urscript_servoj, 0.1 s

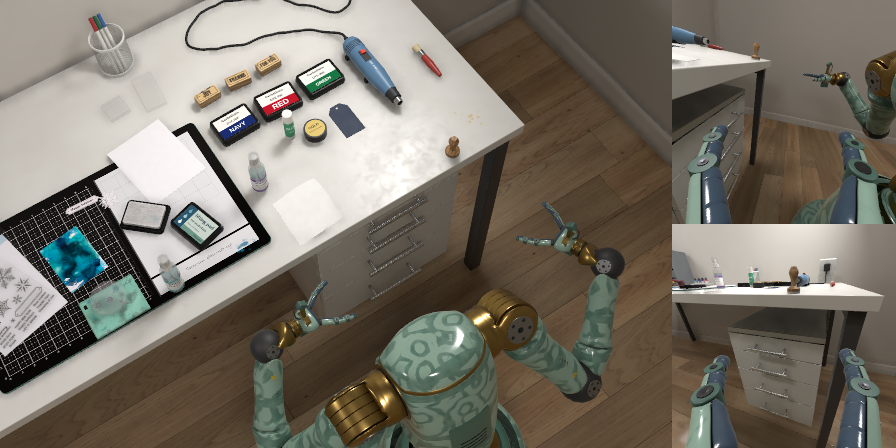R joints -16 19 82 130 119 -70 43, 268 -376 725, 94 33 -8, 33 -94 3, 83, tips 0 -50 96, 0 49 97. L joints 27 35 2 137 -69 67 -122, 345 64 726, 7 -100 -7, -99 -8 13, 83, tips 0 50 96, 0 -49 97. Torso joints 37. Camera -267 364 2324, 42 -22 -88, -53 -84 -5
servoj([-0.2712, 0.3296, 1.4380, 2.2703, 2.0822, -1.2302, 0.7430]) # right
rq_move(0) # right
set_thumb([0.000, -0.050, 0.096]) # right
set_index([0.000, 0.049, 0.097]) # right
servoj([0.4662, 0.6149, 0.0348, 2.3931, -1.2062, 1.1649, -2.1255]) # left
rq_move(0) # left
set_thumb([0.000, 0.050, 0.096]) # left
set_index([0.000, -0.049, 0.097]) # left
set_torso([0.037])

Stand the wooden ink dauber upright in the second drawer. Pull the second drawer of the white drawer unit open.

servoj([-0.2685, 0.3399, 1.4770, 2.2778, 2.1215, -1.2232, 0.7614]) # right
servoj([0.5044, 0.6283, 0.0541, 2.4326, -1.1992, 1.1543, -2.0763]) # left
set_torso([0.013])
